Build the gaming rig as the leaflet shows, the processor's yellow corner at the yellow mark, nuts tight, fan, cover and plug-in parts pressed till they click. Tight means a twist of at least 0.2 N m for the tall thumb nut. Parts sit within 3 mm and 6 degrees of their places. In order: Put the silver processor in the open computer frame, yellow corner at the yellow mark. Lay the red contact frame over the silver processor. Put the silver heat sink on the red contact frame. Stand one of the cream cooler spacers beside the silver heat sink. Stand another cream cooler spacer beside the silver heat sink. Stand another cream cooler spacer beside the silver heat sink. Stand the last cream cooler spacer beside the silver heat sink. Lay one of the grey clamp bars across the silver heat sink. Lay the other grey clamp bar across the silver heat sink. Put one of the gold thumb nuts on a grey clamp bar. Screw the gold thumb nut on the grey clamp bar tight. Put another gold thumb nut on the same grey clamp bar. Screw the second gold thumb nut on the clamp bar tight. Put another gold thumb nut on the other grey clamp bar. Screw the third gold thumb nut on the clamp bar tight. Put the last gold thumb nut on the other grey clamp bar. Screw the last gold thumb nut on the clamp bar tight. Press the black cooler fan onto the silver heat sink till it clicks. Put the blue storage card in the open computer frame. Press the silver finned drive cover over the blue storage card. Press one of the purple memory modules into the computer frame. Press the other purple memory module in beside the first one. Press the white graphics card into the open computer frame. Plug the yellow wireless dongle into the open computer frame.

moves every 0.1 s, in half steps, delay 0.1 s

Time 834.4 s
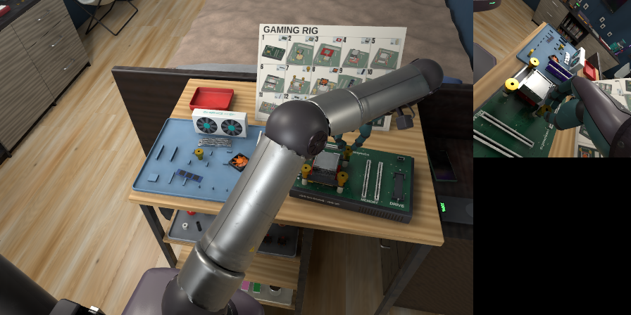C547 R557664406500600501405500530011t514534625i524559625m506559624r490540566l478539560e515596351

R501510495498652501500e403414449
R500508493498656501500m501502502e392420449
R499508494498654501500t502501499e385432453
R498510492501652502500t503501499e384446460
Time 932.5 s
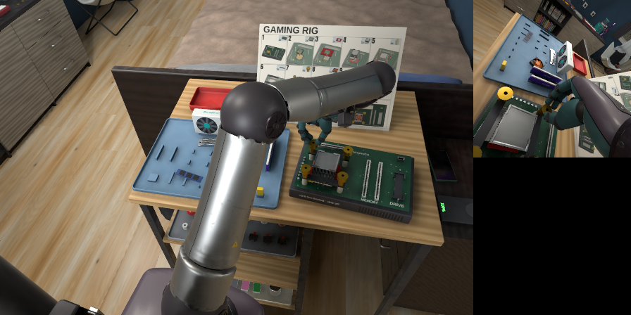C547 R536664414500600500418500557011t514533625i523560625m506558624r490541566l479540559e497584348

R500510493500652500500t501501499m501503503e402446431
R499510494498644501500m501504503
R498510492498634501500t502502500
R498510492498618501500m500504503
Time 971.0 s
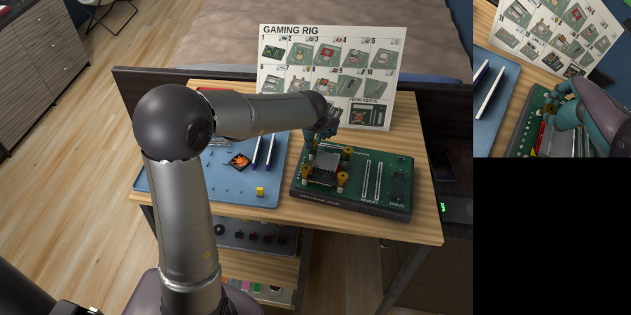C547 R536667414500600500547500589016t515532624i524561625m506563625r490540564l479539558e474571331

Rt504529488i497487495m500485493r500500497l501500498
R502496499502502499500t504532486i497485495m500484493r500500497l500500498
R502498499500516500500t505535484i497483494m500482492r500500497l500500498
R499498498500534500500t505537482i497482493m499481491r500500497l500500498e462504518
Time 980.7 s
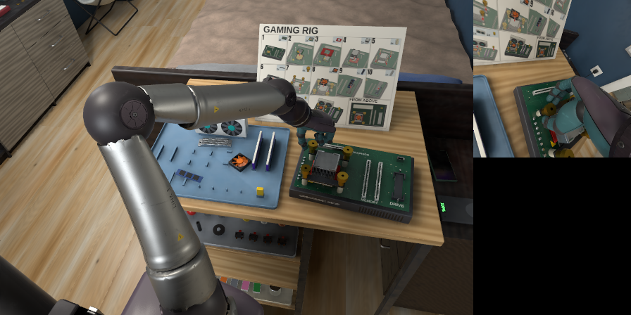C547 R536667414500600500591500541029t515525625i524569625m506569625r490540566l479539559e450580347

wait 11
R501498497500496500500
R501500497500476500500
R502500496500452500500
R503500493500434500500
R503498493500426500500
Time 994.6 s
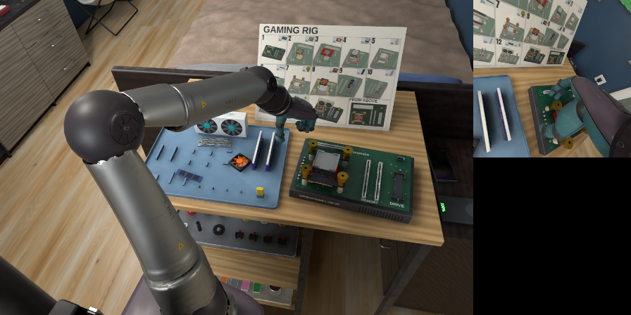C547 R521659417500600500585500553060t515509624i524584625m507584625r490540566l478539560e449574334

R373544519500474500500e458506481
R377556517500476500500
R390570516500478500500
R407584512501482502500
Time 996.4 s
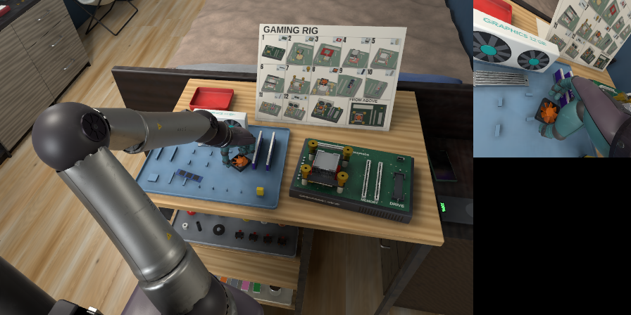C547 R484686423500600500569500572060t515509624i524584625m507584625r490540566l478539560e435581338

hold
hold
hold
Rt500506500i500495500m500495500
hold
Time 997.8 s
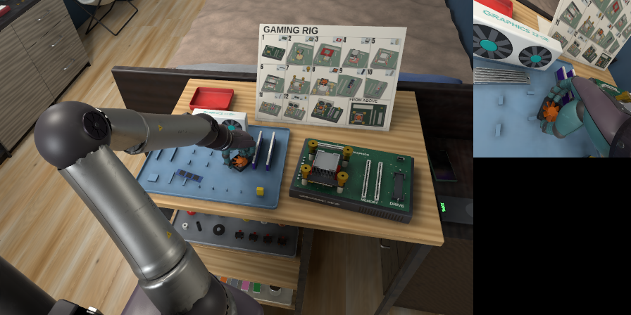C547 R484688423500600500569500572045t515517624i524577625m506577625r490540564l479539558e435581340

R502492499r500500497
R502486499m500485496r500500497l500500498
R501482497i499485497r500500497l500500498
R501482497
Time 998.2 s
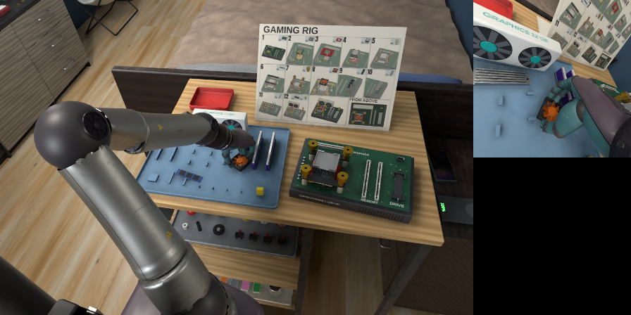C547 R484687423500600500569500572044t515517624i523576625m506576625r490540561l479539555e435581339

Rr500501497l500501498
hold
hold
Rr499501499l500501499
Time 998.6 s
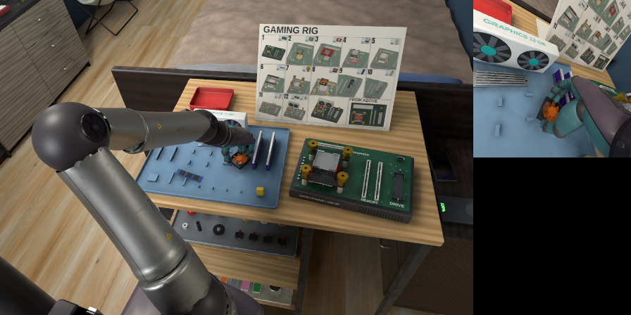C547 R484685423500600500569500572044t515517624i524576625m506576625r490541557l479540553e435580338

hold
R501496497
R501478497r500501499l500501499
R502456496
R507424496500498500500
R518402491500496500500
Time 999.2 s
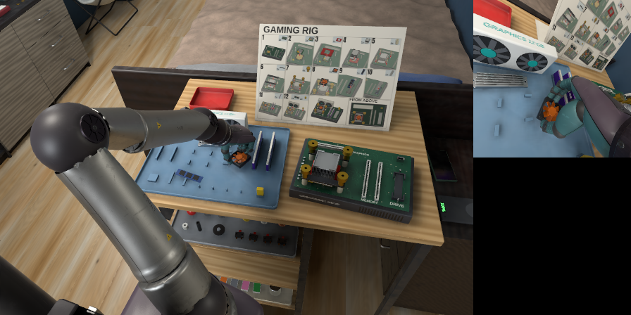C547 R484683423500600500569500572044t515517624i524576625m506576625r490542556l478542551e435579336

R549400480500490500500
R580416465501484502500
R607438456501478502500
R620454450501474502500
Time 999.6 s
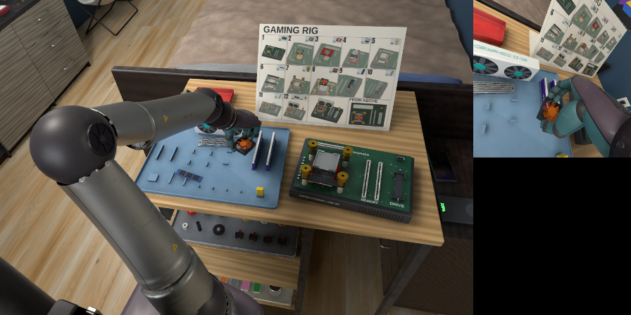C547 R491667420500600500566500575044t515517624i524576625m506576625r490542556l478542551e445573326

R625466447500474500500
R627474446502474499500
R629480447502474499500
R629486447502472499500
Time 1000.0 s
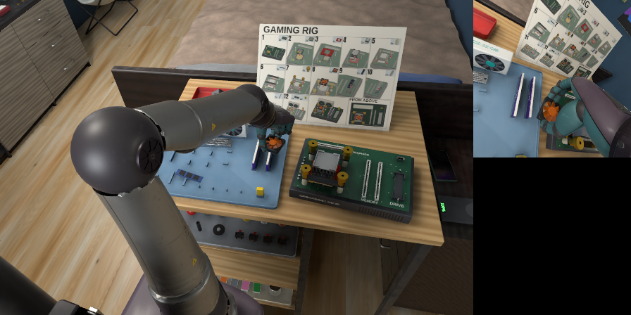C547 R511661412499600500554501584044t515517624i524576625m506576625r490542556l478542551e462568318

R628492448502472499500
R620500450500474500500
R599508459503478501500
R573514470502484499500
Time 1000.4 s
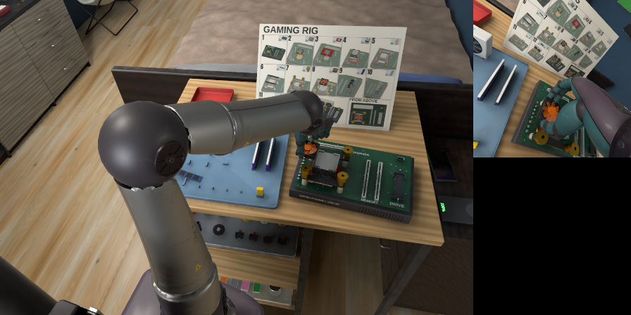C547 R532659404499600500540500591044t515517624i524576625m506576625r490542556l478542551e468569321

R541512479
R518506491500496500500
hold
hold
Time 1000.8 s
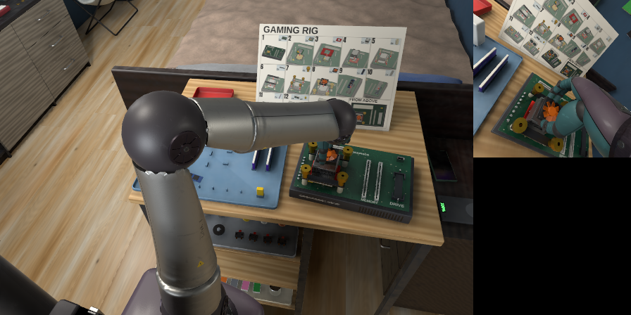C547 R541661400499600501534500594044t515517624i524576625m506576625r490542556l478542551e472570326

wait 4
R498500497
hold
hold
hold
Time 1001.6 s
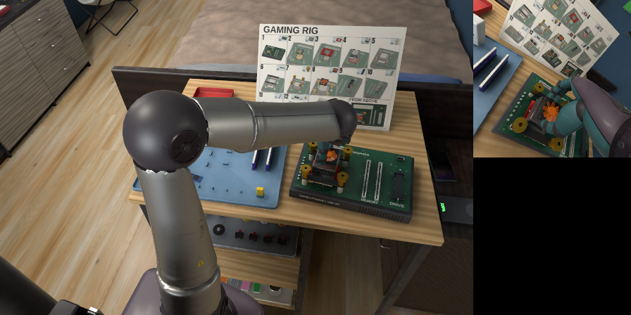C547 R541662400498600501534500594044t515517624i524576625m506576625r490542556l478542551e472570326

R499502498500504500500
R496504498500508500500
R496506498
R498506497
R501506497
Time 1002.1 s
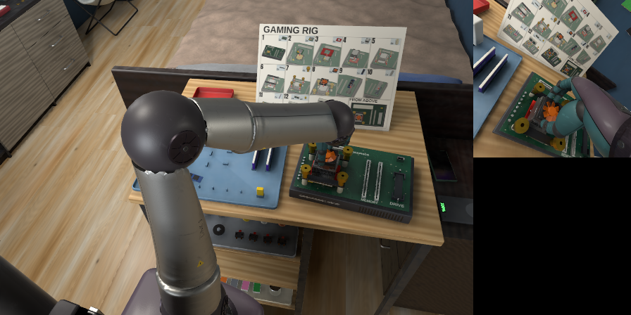C547 R541662400498600501537500593044t515517624i524576625m506576625r490542556l478542551e472570326

R501506497
R501506497
R499504498
hold
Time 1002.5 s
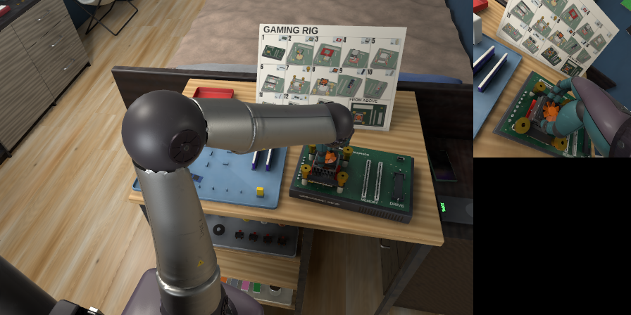C547 R541664400498600501537500593044t515517624i524576625m506576625r490542556l478542551e472570327

R499500498
hold
hold
Rt501515497i500493499m500493498
R501498497t500499500i500499500m500499500
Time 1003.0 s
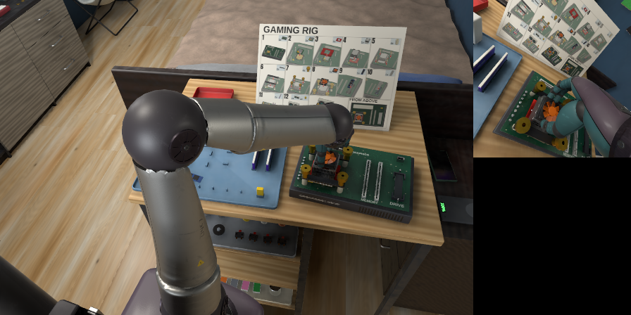C547 R541664400498600501537500593044t514517624i524576625m506576625r490542556l478542551e472570327

R502498496t500498500i500502500m500502500
R506500494501500497500t500496500i500504500m500504500
R510500494500502496500t500493500i500508500m500508500r500499502l500499501e494502506
R510500494t501494500i500507500r500497503l501498505
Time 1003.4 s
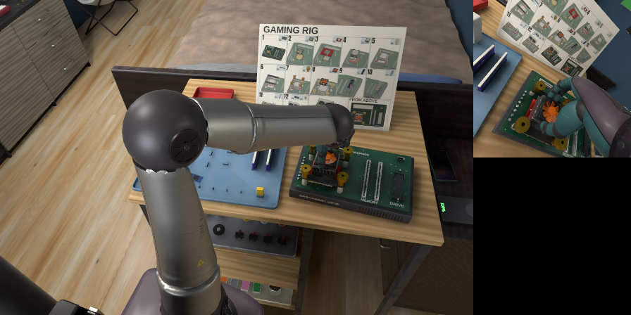C547 R541664400499600501537500593051t514513624i524579625m506579625r490542556l478542551e472570327

R507498496t501497500i500504500m500503500r500499506l500499503
Rt501500500r500499504l501499505
Rt500501500i500499500r500500503l501499504
R501498497r500500502
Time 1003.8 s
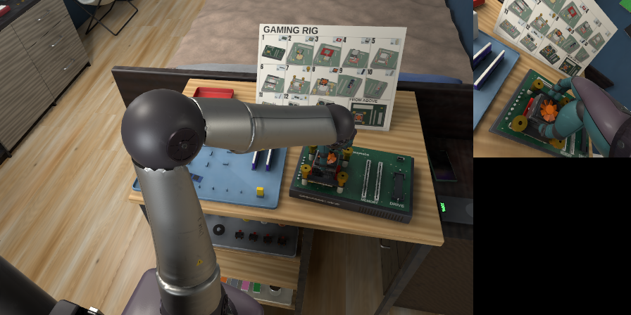C547 R542664399500600500538500593060t515509624i524584625m506584625r490540562l478540556e472570328

Rt500501500r500500502l500499502
Rr500500502
Rt500505500i500495500m500495500r500500503l500500501
Rt500505500
Rt500505500i500495500m500495500
Rt500504500i500495500m500495500
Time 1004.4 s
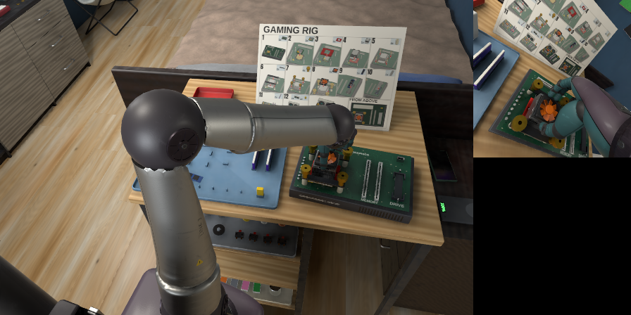C547 R542664399500600500538500593052t515513624i524580625m506580625r490540566l478539559e472570327

Rt500504500i500495500m500495500
Rt500499500i500498500m500499500
Rt500510499i499496499m500496499r500500499l500500499
Rt501521496i499491498m500491497r500500497l501500497
Rt502530493i499487497m499487496
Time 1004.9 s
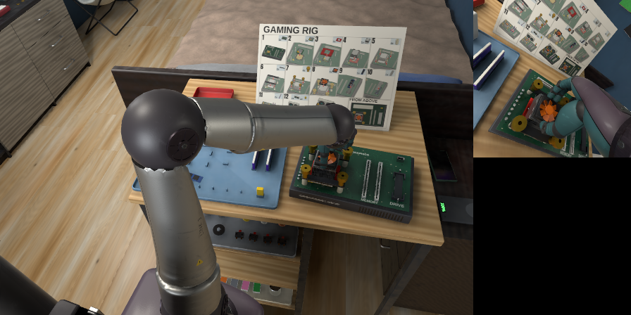C547 R542664399500600500538500593047t515514624i524577625m507577625r490540566l478539559e472570327

Rr500500497
Rt502529493i499485497m499485496r500500497l501501498
Rl501501498
Rr500500497l500500498
Rr500500497l500500498
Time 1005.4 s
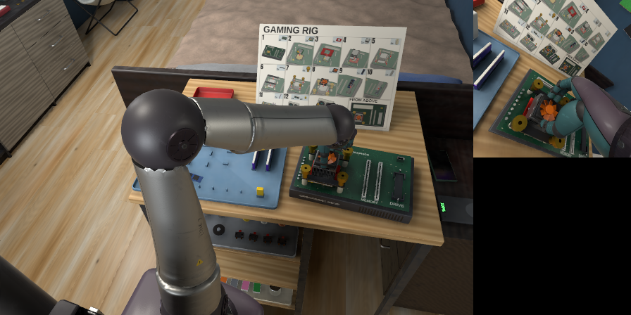C547 R542664399500600500538500593044t515517624i524576625m506576625r490540561l479540555e472570327

hold
Rr500501497l500501498
R501498497500498500500t503534490i498483497m500483495
R502498499500494500500t505545483i497477494m499478492
R503500498500492500500t505546482i497476494m499477492r499501499l500501499
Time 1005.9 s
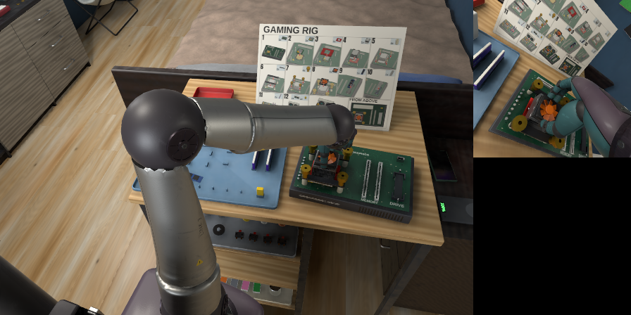C547 R542664399500600500538500593044t515517624i524576625m506576625r490541557l479541552e472570327

R503506498500492500500t505547481i498474493m499475491
R503512498r500502499
R502516499
R499522498
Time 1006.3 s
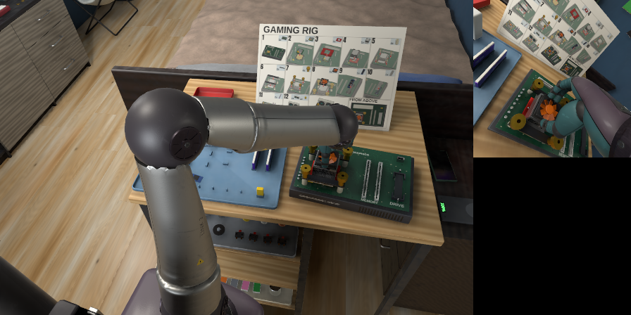C547 R543664399500600500534500594043t516517624i524576625m506576625r490542556l478542551e473570328

R499528498
R499532498
R501532497
hold
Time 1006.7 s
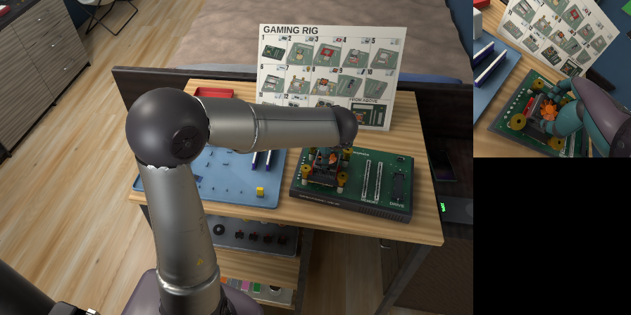C547 R543665399501600501534499594043t516517624i524575625m506575624r490543556l478542551e473571329

hold
hold
R498520497
R498512497
R498502497
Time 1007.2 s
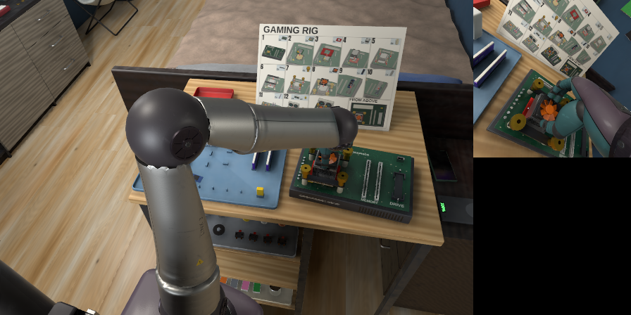C547 R543665399501600502534498594043t516517624i524575625m506575624r490543556l478542551e473571329

R500494496
R501492497
hold
hold
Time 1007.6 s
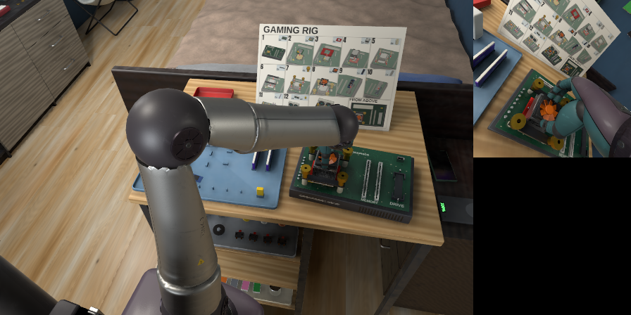C547 R543664399500600500533500594043t516517624i524575625m506575625r490543556l478542551e473571328

hold
hold
hold
R499492498
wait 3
R500494500
R501494502500498500500
R501496502
hold
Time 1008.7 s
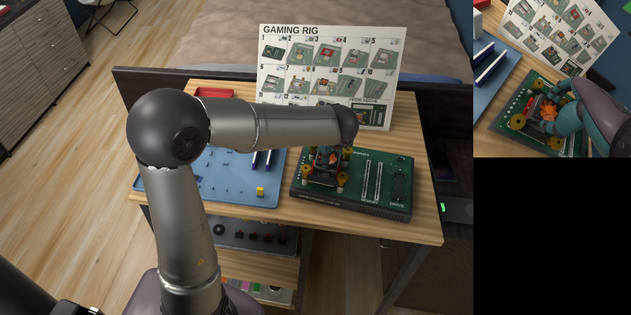C547 R543664399500600500533500594043t516516624i524574625m506574625r490543556l478542551e473570328

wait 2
Rt504538488i498482495m499482494
R499494498t501514498i499494499m500494498
Rt500499500i500501500m500501500
R499494498t500497500i500503500m500503500
Rt500496499i500505500m500505500
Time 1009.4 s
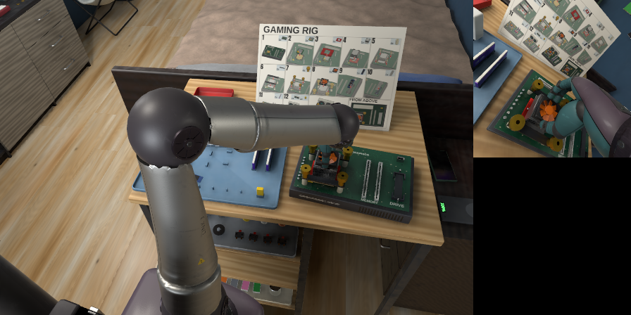C547 R543664400500600500533500595046t516514624i524575625m506575625r490543556l478542551e473571328

Rt500492499i500511500m500511500r500500503l500499501
Rt500495500i500507500m500507500r500499504l500498505
Rt500498500i500502500m500502500r500498507l500499504
R501498497t500502500r500499504l500499503
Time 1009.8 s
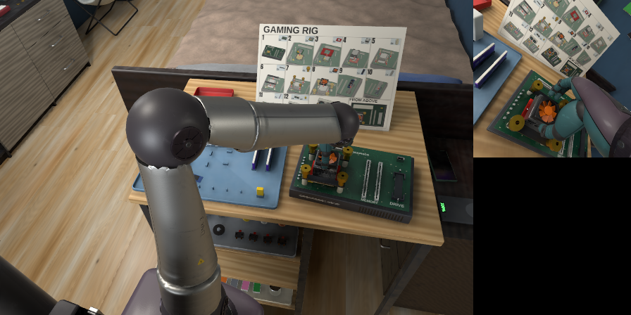C547 R543663400500600500533500595062t515507624i524585625m506585625r490542559l478540553e473570328

R501484497t500503500r499501503l500500502
R501472497r500500502
R499472498r500500502l501500502
hold
